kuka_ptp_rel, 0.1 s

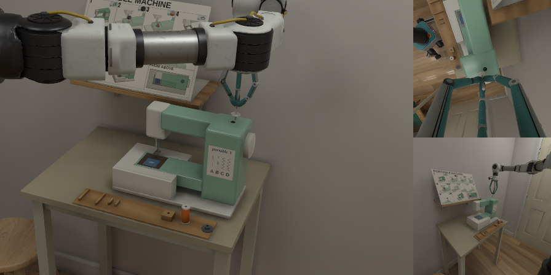R joints 90 84 -88 71 -91 92 -126, 449 -634 1131, -1 0 -100, 39 -92 0, 1, tips 0 -6 199, 7 4 199, -6 4 199. Torso joints 530. Base. Camera -945 -428 1757, 88 -8 -47, -6 -100 6

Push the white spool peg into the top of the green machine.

GRIP(0.0)
